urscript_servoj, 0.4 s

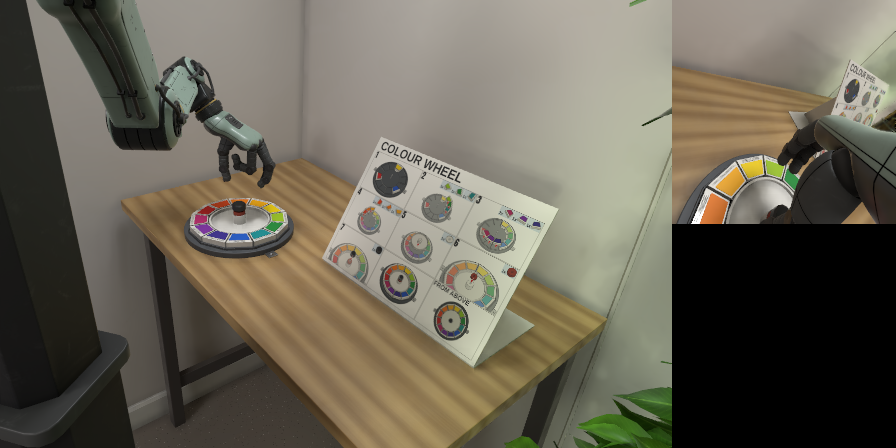R joints -19 30 64 -37 -102 99, 662 70 126, 1 0 -100, 8 -100 0, 69, tips 20 12 149, 31 100 150, 8 100 150, -13 49 80. Torso joints 843. Base. Camera -385 -396 615, 86 19 -47, 25 -97 5
servoj([-0.3339, 0.5306, 1.1203, -0.6398, -1.7761, 1.7333])
rq_move(101)
set_thumb([0.020, 0.012, 0.149])
set_index([0.031, 0.100, 0.150])
set_middle([0.008, 0.100, 0.150])
set_ring([-0.013, 0.049, 0.080])
set_torso([0.843])
set_base([0.000, 0.000, 0.0000])

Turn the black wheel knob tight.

servoj([-0.3494, 0.3403, 1.5305, -0.6627, -1.7930, 1.3735])
set_thumb([0.020, 0.011, 0.149])
set_base([0.000, 0.000, 0.0002])
